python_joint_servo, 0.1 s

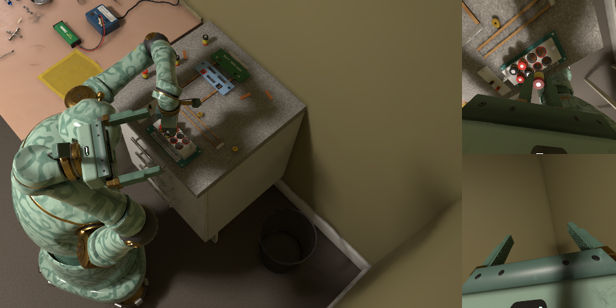R joints 169 11 -17 71 101 -165 -89, 349 -234 745, 99 3 10, 3 -100 -2, 110. L joints 114 37 -63 128 -125 142 24, 412 142 130, 1 0 -100, -26 -96 0, 22. Torso joints 126. Base. Camera 378 -656 1508, 13 43 -89, 98 -22 4
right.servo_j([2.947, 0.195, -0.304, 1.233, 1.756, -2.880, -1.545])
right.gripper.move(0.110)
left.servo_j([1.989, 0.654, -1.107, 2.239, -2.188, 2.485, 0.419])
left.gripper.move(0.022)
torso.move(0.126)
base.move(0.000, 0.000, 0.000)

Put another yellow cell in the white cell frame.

right.servo_j([2.947, 0.194, -0.304, 1.233, 1.755, -2.879, -1.545])
left.servo_j([1.966, 0.661, -1.112, 2.255, -2.199, 2.471, 0.429])
left.gripper.move(0.016)
